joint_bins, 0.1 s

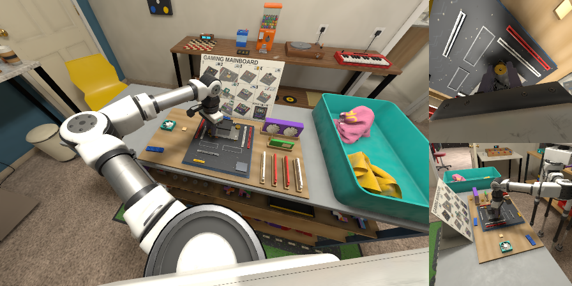R joints -49 99 90 108 81 87 -1, 715 -44 886, -1 1 -100, 85 53 0, 27. Torso joints 584. Base. Camera 246 -9 1370, 63 -7 -77, -11 -99 0

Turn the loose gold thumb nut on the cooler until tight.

128 127 127 128 129 129 146 47 128 128 128 128
